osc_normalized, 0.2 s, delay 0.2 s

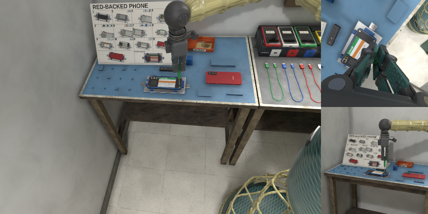R 708 -55 974, 0 0 -100, -80 59 0, 6. Base. Camera 271 425 1585, 46 -37 -81, -72 -69 -9

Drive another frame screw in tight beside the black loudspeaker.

[0.002, 0.004, -0.048, 0.000, 0.000, 0.000, 1.00, 0.000, 0.000, 0.000]
